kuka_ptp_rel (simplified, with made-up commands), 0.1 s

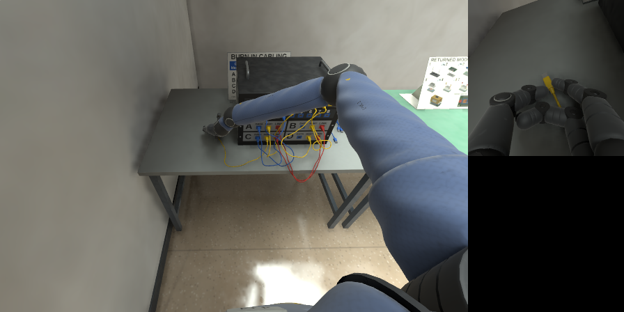R joints 85 27 -120 80 -20 -33 -119, 1060 -119 817, 75 9 -66, -16 -94 -31, 0, tips 0 -7 169, 15 19 177, -15 -25 119. Torso joints 758. Base. Head -14 46. Camera 137 -24 1574, 67 -16 -73, -24 -97 0

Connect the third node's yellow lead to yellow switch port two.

PTP_REL {A1 1.10, A2 0.98, A3 0.51, A4 2.47, A5 -1.49, A6 -0.98, A7 0.78}
